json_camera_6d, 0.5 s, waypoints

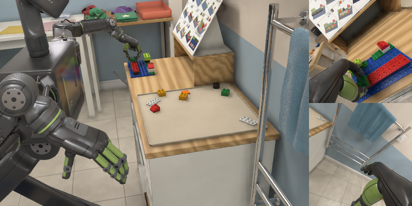R -124 143 682, 6 88 47, 100 -6 -3, 96, tips 15 -12 123, 21 106 124, 4 106 125, -13 107 122, -28 104 102. L -120 -250 1830, 8 88 48, -98 15 -12, 25, tips 16 -28 124, 24 -68 125, 7 -68 125, -10 -43 56, -22 -42 51. Base. Camera 679, -6 -88 -47
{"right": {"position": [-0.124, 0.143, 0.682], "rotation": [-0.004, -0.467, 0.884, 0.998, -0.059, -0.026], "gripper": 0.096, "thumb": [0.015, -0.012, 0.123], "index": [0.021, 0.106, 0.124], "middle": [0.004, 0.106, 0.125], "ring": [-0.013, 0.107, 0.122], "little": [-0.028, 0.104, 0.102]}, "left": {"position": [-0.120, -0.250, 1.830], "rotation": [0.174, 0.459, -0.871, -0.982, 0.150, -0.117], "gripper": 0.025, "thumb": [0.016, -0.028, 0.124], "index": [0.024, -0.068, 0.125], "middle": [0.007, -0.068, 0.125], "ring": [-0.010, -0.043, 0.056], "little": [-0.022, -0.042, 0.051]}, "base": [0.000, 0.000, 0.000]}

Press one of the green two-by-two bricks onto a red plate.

{"right": {"position": [-0.124, 0.142, 0.682], "rotation": [-0.004, -0.467, 0.884, 0.998, -0.059, -0.026], "gripper": 0.096, "thumb": [0.015, -0.012, 0.123], "index": [0.021, 0.106, 0.124], "middle": [0.004, 0.106, 0.125], "ring": [-0.013, 0.107, 0.122], "little": [-0.028, 0.104, 0.102]}, "left": {"position": [-0.120, -0.251, 1.830], "rotation": [0.174, 0.458, -0.872, -0.982, 0.148, -0.118], "gripper": 0.030, "thumb": [0.016, -0.024, 0.124], "index": [0.024, -0.071, 0.125], "middle": [0.007, -0.071, 0.125], "ring": [-0.010, -0.043, 0.056], "little": [-0.022, -0.042, 0.050]}, "base": [0.000, 0.000, 0.000]}
